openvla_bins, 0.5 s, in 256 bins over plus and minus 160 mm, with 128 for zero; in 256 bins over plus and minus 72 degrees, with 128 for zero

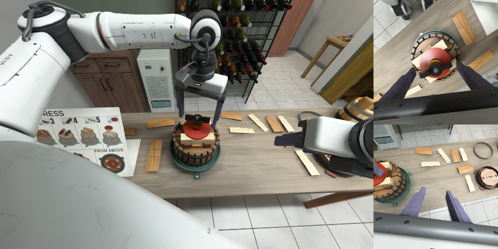R 268 50 330, 15 16 98, 96 23 -19, 56. L 38 -21 465, 0 64 77, -91 -32 27, 112. Base. Camera 576, 0 -65 -76

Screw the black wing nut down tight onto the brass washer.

128 128 128 128 128 128 112 128 128 128 128 65 52 223 128 128 128
